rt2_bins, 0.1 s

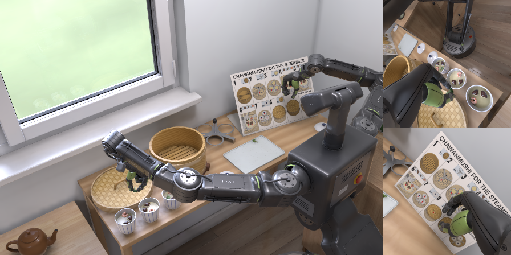R 462 -327 192, -1 1 -100, 100 -1 -1, 21, tips 16 29 125, 23 65 125, 6 65 125, -10 40 66, -22 39 59. L 461 534 165, 14 26 -96, 44 85 29, 3, tips 15 -34 125, 16 -59 126, 7 -44 73, -10 -40 64, -22 -39 58. Base. Camera -560 1037 1263, 64 -49 -60, -64 -77 -5

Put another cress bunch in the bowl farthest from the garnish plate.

0 128 128 128 128 128 128 197 128 128 128 128 128 128 128 128 128 128 128 128 128 128 128 129 141 115 129 127 130 255 128 128 128 128 128 128 128 128 128 128 128 128 128 128 128 128 128 128
